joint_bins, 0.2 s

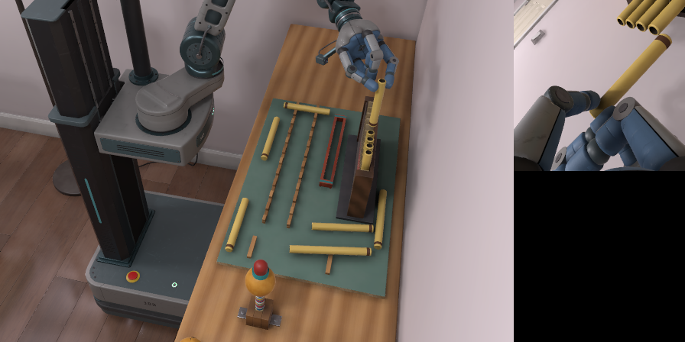R joints -59 52 14 95 63 8 -72, 616 -101 1171, 48 -83 -29, 87 50 0, 12, tips 0 -12 158, -23 0 94, 0 19 158, 17 0 122. Torso joints 535. Base. Camera 552 -1054 1877, -14 67 -73, 98 21 1

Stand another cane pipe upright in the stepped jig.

128 129 128 130 127 127 130 0 128 128 128 128 128 128 128 128 128 128 128 128 128 128 128 128
